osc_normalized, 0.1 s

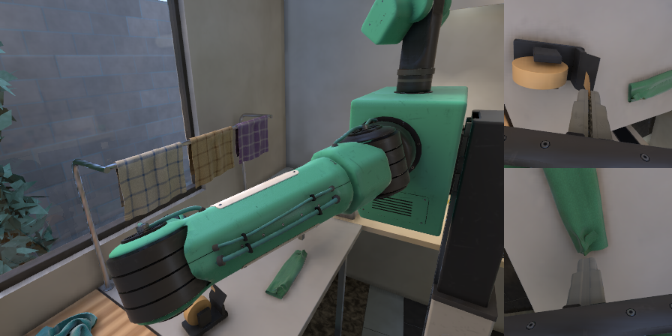R 383 -88 91, -1 -1 -100, 100 1 -1, 0. L 481 332 156, -7 -35 -93, -20 -91 36, 2. Base. Camera -40 773 730, 56 -75 -34, -81 -58 -5

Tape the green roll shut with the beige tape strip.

[0.000, 0.000, 0.000, 0.000, 0.000, 0.000, 0.96, 0.000, 0.004, 0.009, 0.006, 0.002, 0.000, 0.96, 0.000, 0.000, 0.000]
